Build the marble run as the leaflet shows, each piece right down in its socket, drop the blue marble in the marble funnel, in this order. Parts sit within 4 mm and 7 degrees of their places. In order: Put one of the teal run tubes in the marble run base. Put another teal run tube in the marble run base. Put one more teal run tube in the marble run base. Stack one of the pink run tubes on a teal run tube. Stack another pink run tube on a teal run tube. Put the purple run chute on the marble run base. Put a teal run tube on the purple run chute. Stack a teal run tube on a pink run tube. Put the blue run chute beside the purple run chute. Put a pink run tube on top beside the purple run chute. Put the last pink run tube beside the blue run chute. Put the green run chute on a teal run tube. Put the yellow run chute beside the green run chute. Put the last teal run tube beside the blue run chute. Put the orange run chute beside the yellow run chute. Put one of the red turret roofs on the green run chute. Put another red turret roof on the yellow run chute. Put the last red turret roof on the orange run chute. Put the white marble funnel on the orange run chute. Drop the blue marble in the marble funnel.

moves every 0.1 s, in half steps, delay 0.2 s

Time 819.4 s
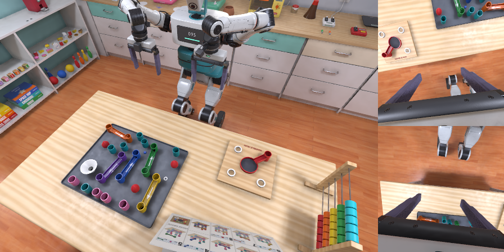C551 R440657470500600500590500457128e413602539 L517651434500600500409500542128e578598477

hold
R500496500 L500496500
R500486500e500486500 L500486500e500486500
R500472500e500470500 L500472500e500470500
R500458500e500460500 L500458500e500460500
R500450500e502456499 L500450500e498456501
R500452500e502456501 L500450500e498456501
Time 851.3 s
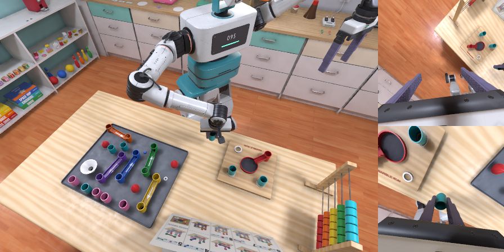C551 R529701393499596529400500499033e462610380 L639619422500600500414500449128e639566496

R600518484501502498500
R585522484501502498500
R566522487
R535514493499502498500
hold
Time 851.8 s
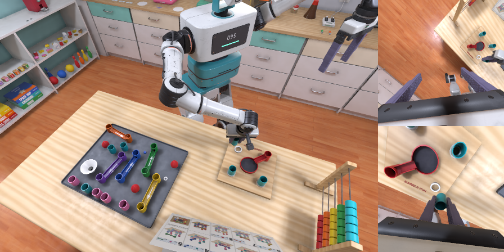C551 R555706388500595530400499502032e487616379 L640619422500600500414500449128e639566496

R499500498
hold
R501502498
R499518496
R498534493
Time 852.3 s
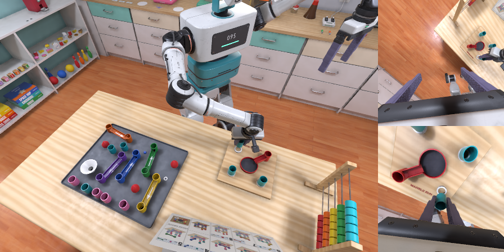C551 R558707388501596529400500502032e488616379 L639619422500600500414500449128e639566496

R500532494
R501524498
R500516500
R498514499
R500514500
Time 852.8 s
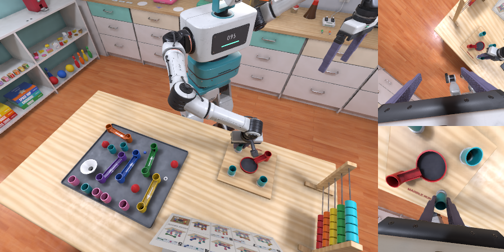C551 R558714387501596530400500502032e490620380 L639619422500600500414500449128e639566496

R499514498
hold
R499504498
hold
hold
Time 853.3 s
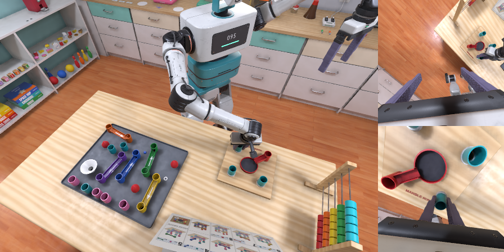C551 R558716387501595530400500502032e490621380 L639619422500600500414500449128e639566496

R499504498500500500515
hold
hold
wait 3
R500486500
R500462500
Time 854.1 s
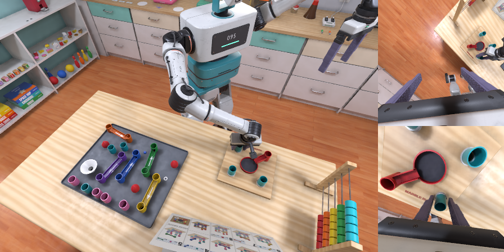C551 R558717387501595530400500502047e490622380 L639619422500600500414500449128e639566496

R486444492498500501500
R458438478494498500500
R433446465490498499500
R413464455487498501500
R402478450487498503500e415468506
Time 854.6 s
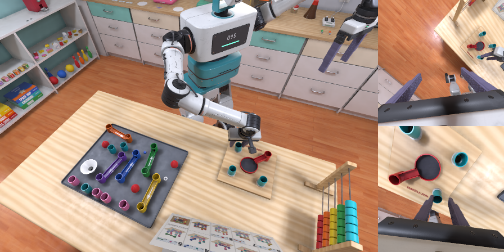C551 R552705383501597526400501501047e484615379 L640619422500600500414500449128e639566496

R400486450487498501500
R400490450487498501500
R400494450487498503500
R400494450485498502500
R400496448485496500500
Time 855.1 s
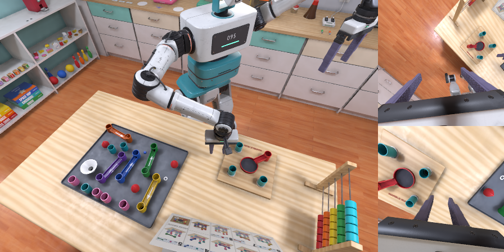C551 R522700368500599512400500500047e455608383 L639619422500600500414500449128e639566496

R400498448487496501500
R400500448487498501500e432502537
R401500446487498501500
R401500444487498501500
R401502444487498501500
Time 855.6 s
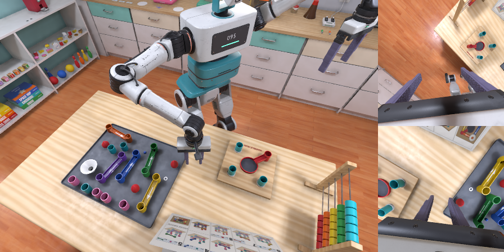C551 R495699354501600500400501497047e434609393 L639619422500600500414500449128e639566496

R404502443487498501500
R403504445487498501500
R403506445487498501500
R402506442487498501500
R404508443487498501500
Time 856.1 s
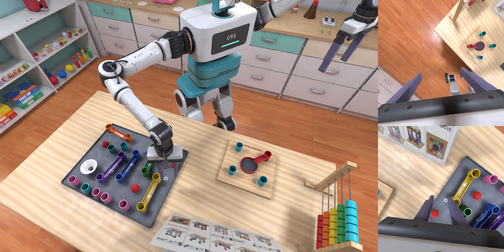C551 R468700339501599488400500495047e422613403 L639619422500600500414500449128e639566496

R404510443487498501500
R404512443488498499500
R404514443488498499500
R404516443487498501500
R415518448487498501500
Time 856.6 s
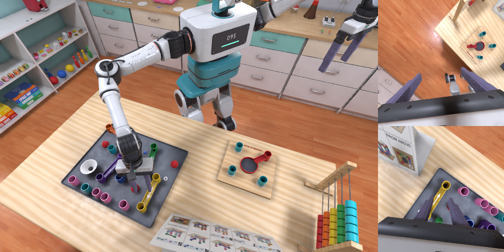C551 R441703323502597478400501493047e418615407 L639619422500600500414500449128e639566496

R429522458490498499500e515500483 Le500502500
R452518472494500500500
R479506484
R499502498498500501500
R502500501
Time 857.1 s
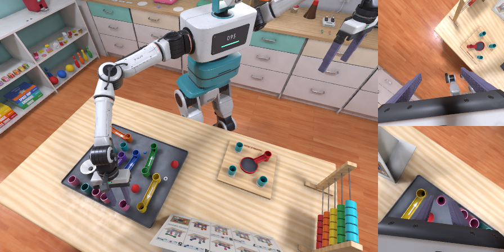C551 R425707313503596471400500492047e422615403 L639619422500600500414500449128e639566496

hold
R500512500
R500532500
R500548500
R500556500
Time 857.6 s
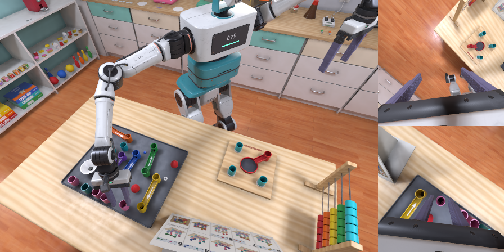C551 R425709314502595470400500492047e422615403 L639619422500600500414500449128e639566496

R500546500
R500528500
R500512500
hold
hold
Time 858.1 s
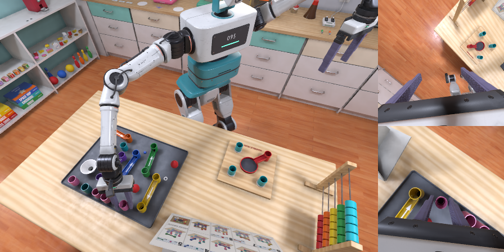C551 R425720313502595470400500492047e426619399 L639619422500600500414500449128e639566496

R500500500500500500460
R500500500500500500460
R500500500500500500460
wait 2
R500500500500500500467
R500494500
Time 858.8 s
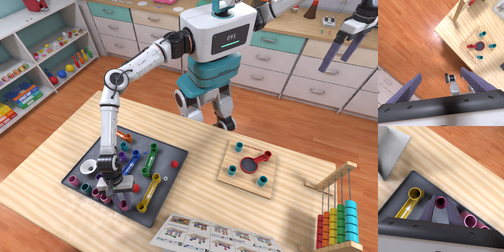C551 R425720313502595470400500492033e426619399 L639619422500600500414500449128e639566496

R500470500
R504442501
R526424505
R549418509502498501500
R575432514
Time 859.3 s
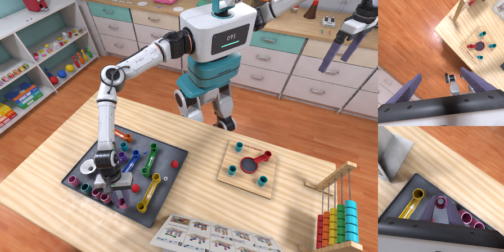C551 R427709314503595470400500492033e422616403 L639619422500600500414500449128e639566496

R595452518500498500500
R605468518
R609476519501498498500
R611482520501496498500
R611488520
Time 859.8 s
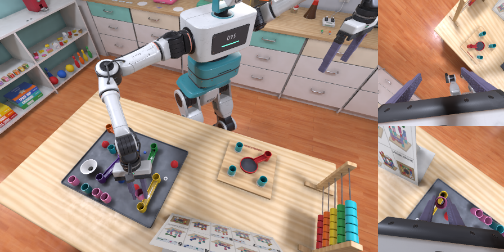C551 R449697318502595470400499490033e419614406 L639619422500600500414500449128e639566496

R611494520502498499500
R611498520502498499500
R611500520500496500500e545484463
R610500522
R610500522501498498500
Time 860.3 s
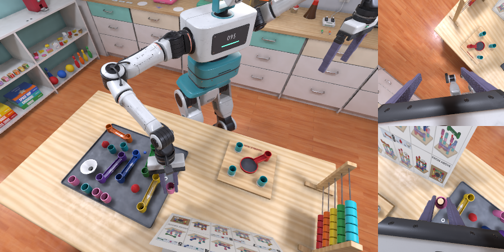C551 R483695324503595470401500487033e430611396 L639619422500600500414500449128e639566496

R610504522501498498500
R610502522500498500500
R610502522500498500500
R610502522501496498500e579490468
R608502521
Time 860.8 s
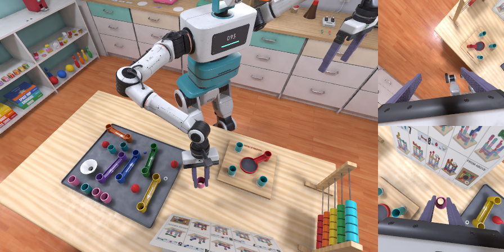C551 R513695330504595470401500486033e448609385 L639619422500600500414500449128e639566496

R610502524500498500500
R610502524500498500500
R610502522
R610502522501498498500
R610504524500496500500
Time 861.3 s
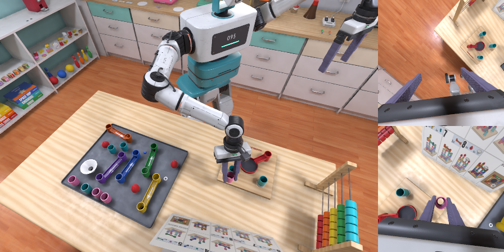C551 R543696336505596471401500484033e473609379 L639619422500600500414500449128e639566496

R606504523
R594506521
R576508517499498498500
R543506510
R514500502
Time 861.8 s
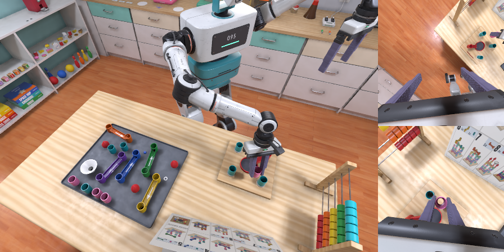C551 R570697342505596471402500482033e497612381 L640619422500600500414500449128e639566496

hold
hold
R515508492
R528516487
R528524487
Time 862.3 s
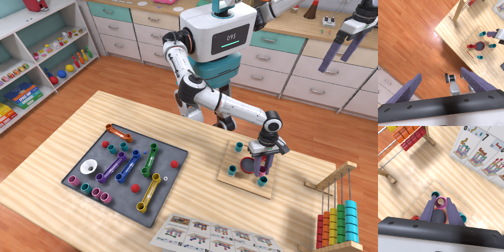C551 R572698342506596471402500481033e498613381 L639619422500600500414500449128e639566496

R522524489
R512524493
R505520497
R500518500
R500514500
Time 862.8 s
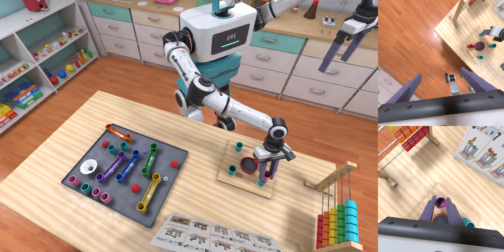C551 R578704339506596471402500481033e507619384 L639619422500600500414500449128e639566496

R500512500
R500510500
R500506500
hold
hold
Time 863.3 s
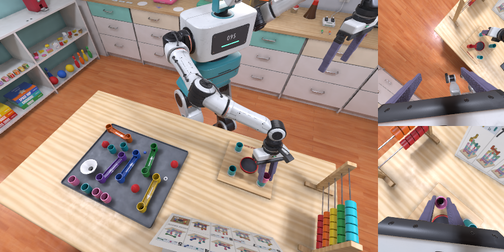C551 R578707339506595471402500481033e507620384 L639618422500600500414500449128e639566496

R500506500500500500514
hold
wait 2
R498500499
hold
R500486500
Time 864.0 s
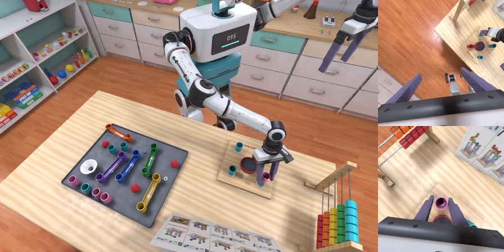C551 R578707339506595471402500481047e507620385 L640619422500600500414500449128e639566496

R500464500
R486446496e480460490
R459438491502498501500
R430444483
R411460476502496501500
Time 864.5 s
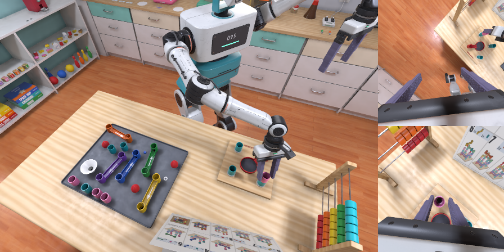C551 R576699338506595471402500481047e505616383 L640619422500600500414500449128e639566496

R402474471502496501494
R399482468502496501500
R399488468502496501500
R399490468502496501500
R399492468499496502500
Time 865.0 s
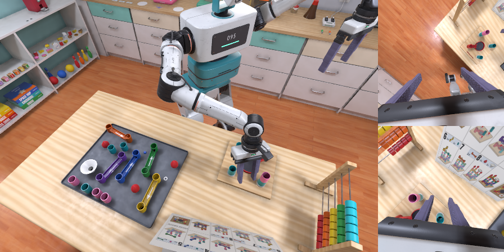C551 R550690331507596472403500477046e481608379 L639619422500600500414500449128e639566496

R396496470499496502500
R396500470500496500500e423500516
R396502470500496500500e428500520
R398506472500496500500e431500525
R397508474500496500500e435506526
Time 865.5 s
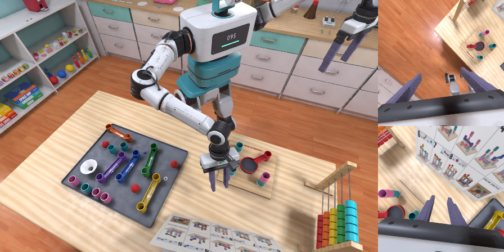C551 R519689322508596472404500473041e454608383 L639618422500600500414500449128e639566496

R396510478498496501500
R395512482498496501500
R394514486498496499500
R395514490498496499500
R393514496498496499500
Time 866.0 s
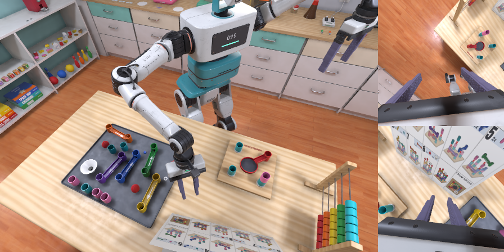C551 R490691316510595471405500469041e436611391 L639619422500600500414500449128e639566496

R395514498496496499500
R394516500496498499500
R395516505496498499500
R395514506496496499500
R394514508494496498500
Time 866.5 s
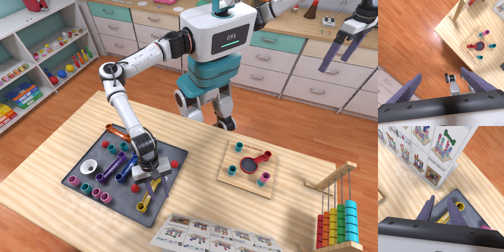C551 R464695316512594469406500466041e424613401 L639619422500600500414500449128e639566496

R394516510494496498500
R396516509494496498500
R396516509496496499500
R396516509496496499500
R396518509494496498500
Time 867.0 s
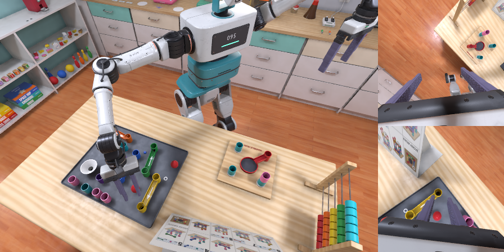C551 R435699319515592465407500462041e414616413 L639619422500600500414500449128e639566496

R396522509494496498500
R405524507494496498500
R424526504496496499500
R450518501
R480508499498498501500
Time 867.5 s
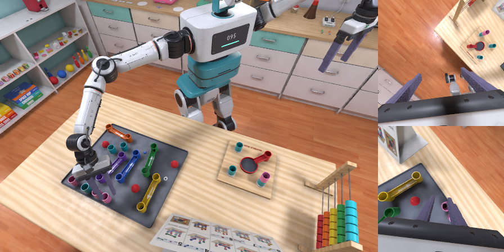C551 R406706321518590461409501459041e413616414 L639618422500600500414500449128e639566496

hold
hold
hold
hold
hold
hold
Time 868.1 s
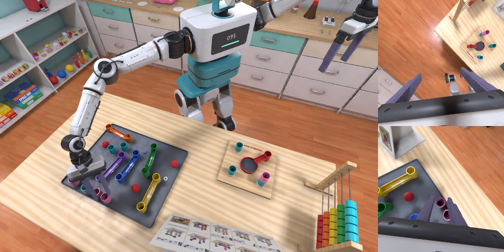C551 R403707321518590460409500458041e414617413 L639619422500600500414500449128e639566496

R502500501
hold
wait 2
R501522498
R498544499
R498554499
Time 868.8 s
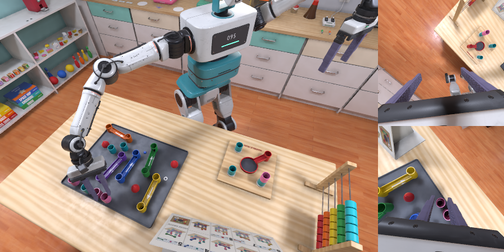C551 R404707321518590460409500458041e414617413 L639619422500600500414500449128e639566496

R498552499
R500538500
R500520500
hold
hold
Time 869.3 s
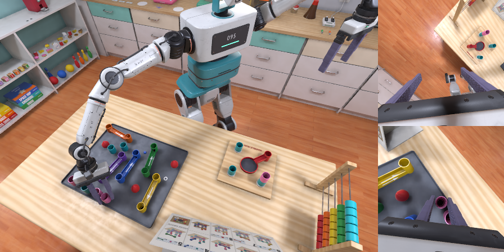C551 R404720321518590460409500458041e419621406 L639619422500600500414500449128e639566496

R500500500500502500460
hold
hold
hold
hold
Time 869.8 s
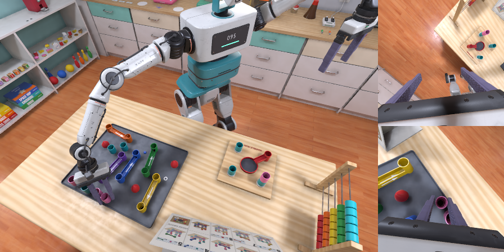C551 R404720321518590460409500458036e419621406 L639619422500600500414500449128e639566496

hold
R500494500
R500470500
R506444502
R529432508501500498500
R555434511
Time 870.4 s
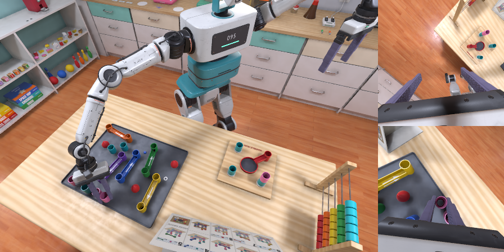C551 R404714321517590460409499458033e416618410 L639619422500600500414500449128e639566496

R579450513
R597468516500500500500
R607482517
R609490517
R611496518501500498500
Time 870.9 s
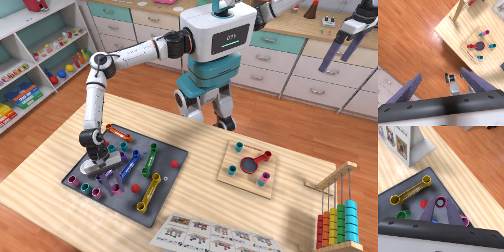C551 R423702324518590460409499459033e409615421 L639619422500600500414500449128e639566496

R611498520
R610500522
R610502522501502498500
R610502522
R610500522
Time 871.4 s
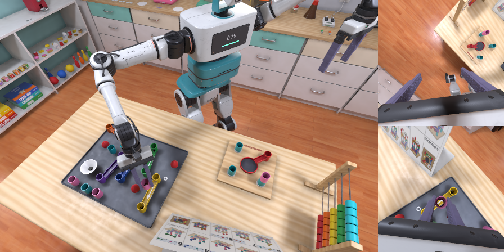C551 R456701330518590460409500459033e410615419 L639619422500600500414500449128e639566496

R609500526
R608498530
R606494529e534504453
R606492531e541502447
R606492531500502500500e551502443
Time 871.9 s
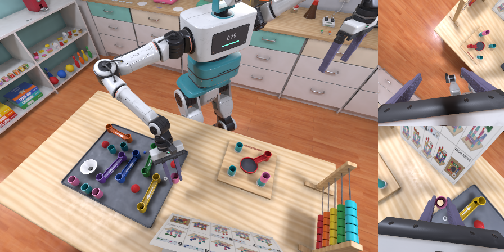C551 R486700337518590460408500460033e418616408 L639618422500600500414500449128e639566496

R605492533
R605490535
R605492535
R606494535
R605494535502500501500e588504450
